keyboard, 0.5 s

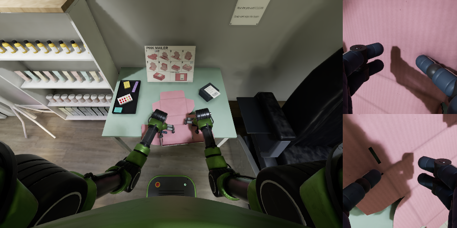R 136 884 429, -45 84 29, -86 -50 12, 45, tips 0 -32 145, 12 31 147, -12 30 147. L -17 904 375, 50 87 2, -87 50 -3, 39, tips 0 29 145, 12 -28 146, -12 -28 146. Base. Head 0 60. Camera 936, 0 87 50, 100 0 0

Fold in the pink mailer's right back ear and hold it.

R> d50 f2 w70 i1 q15 j17 x3 thumb 0 1 0 index 0 -1 0 middle 0 -1 0 L> z26
